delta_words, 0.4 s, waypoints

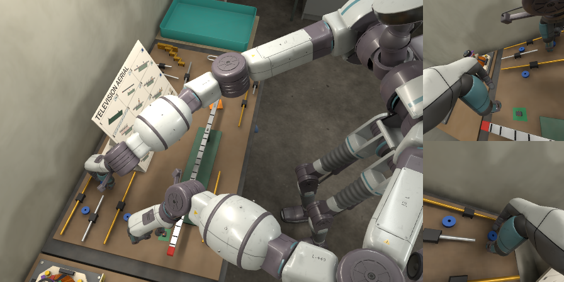R -338 1089 613, 0 100 0, -84 0 55, 20, tips 22 30 153, 23 87 155, 9 55 93. L -146 1007 386, 0 100 0, 96 0 29, 21, tips 22 -29 153, 23 -87 154, 9 -54 93. Base. Camera 1119, 4 80 59, 100 -5 0

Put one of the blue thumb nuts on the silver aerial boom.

R down 2 close 12t499508500i501489500m500500500 L right 0 tipaway 0 open 1t500500500i500501500m500500500 B500500500
